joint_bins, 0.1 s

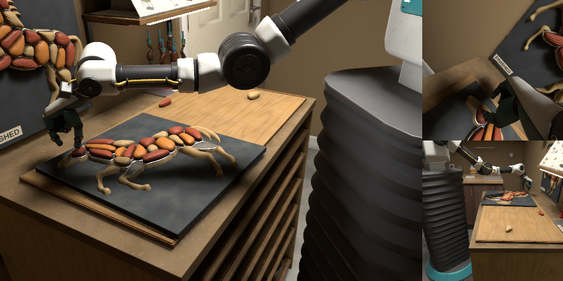R joints 45 8 46 -8 -56 22, 664 -348 68, 0 0 -100, 92 -40 0, 19, tips 16 24 125, 15 71 125, 6 43 74, -10 40 66, -22 39 60. Torso joints 443. Base. Camera 465 455 471, -16 -86 -47, -98 19 -1

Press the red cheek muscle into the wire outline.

129 128 128 128 127 128 48 128 128 128 128 128 128 128 128 128 128 128 128 128 128 128 128 128 128 128
